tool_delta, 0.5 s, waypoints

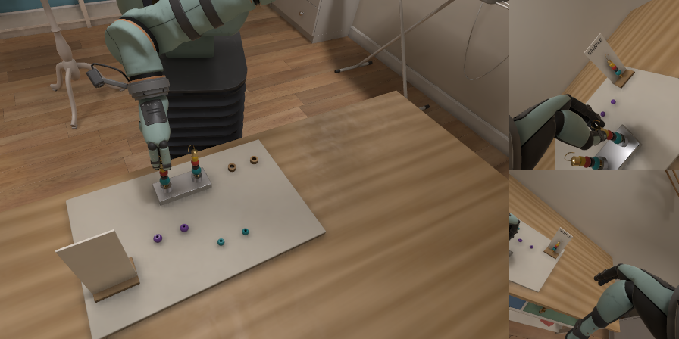R -407 267 409, 0 100 0, 13 0 -99, 81, tips 13 -10 103, 18 89 104, 3 90 105. L -137 442 386, 0 100 0, -41 0 91, 5, tips 13 -30 104, 20 -46 105, 5 -49 105. Camera 1401, 6 76 65, 100 -8 0

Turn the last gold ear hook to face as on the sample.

R500500500500500500500 L500500500500500500514t499507500i500491500m500493500
